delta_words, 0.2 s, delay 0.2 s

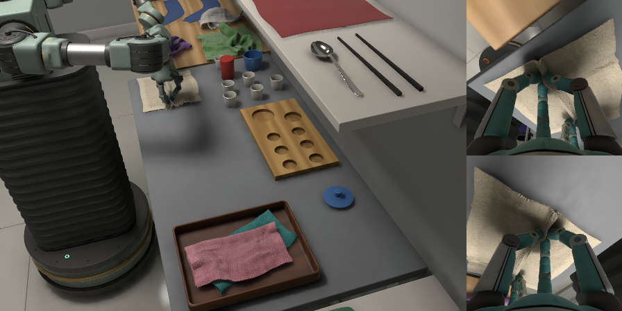R -291 882 1374, 0 100 0, -97 1 -26, 7, tips 0 -9 146, 10 8 147, -10 8 147. L -332 882 1530, 1 100 0, 97 -1 25, 8, tips 0 11 147, 10 -7 147, -9 -9 147. Base. Camera 899, -4 65 76, 100 6 0

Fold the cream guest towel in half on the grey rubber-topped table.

R left 2 up 11 near 1 tipaway 0 close 7t500511494i500498500m500498500 L left 3 up 11 near 1 tipleft 1 close 8t500487493i500502500m499503500 B500500500
